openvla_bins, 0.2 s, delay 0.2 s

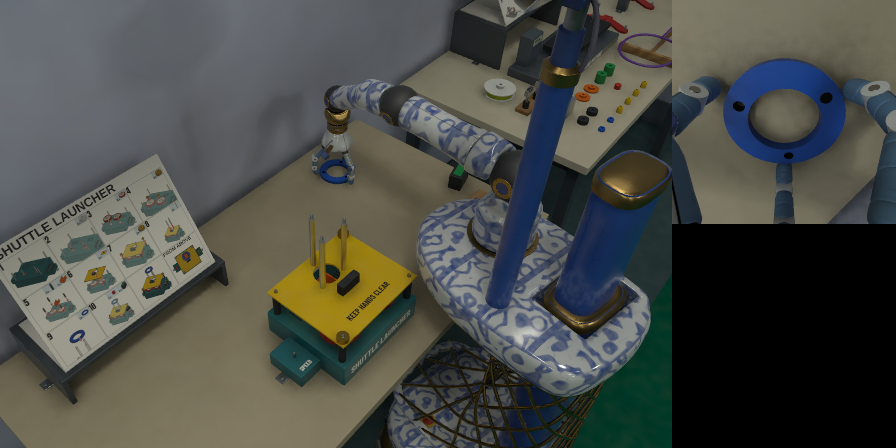R 4 -169 1981, 0 72 69, -60 -56 58, 111, tips 0 -66 147, 54 31 146, -53 31 146. Base. Camera 2022, 0 -71 -70

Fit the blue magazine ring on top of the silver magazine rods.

128 128 128 128 128 128 175 128 130 128 127 127 128 129 127 128 128 128 128
